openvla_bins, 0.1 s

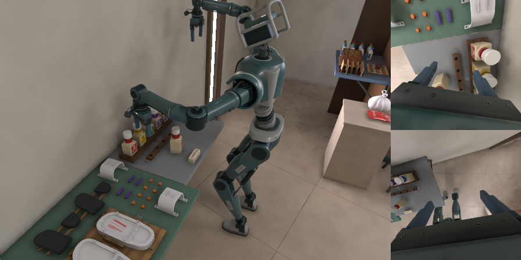R 9 -599 1738, -1 81 58, 42 -52 74, 110. L -258 0 1334, -2 82 58, -69 -43 58, 85. Base. Camera 985, 1 -81 -58

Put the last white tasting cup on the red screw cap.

128 128 128 128 128 128 255 137 129 124 128 128 128 197 128 128 128
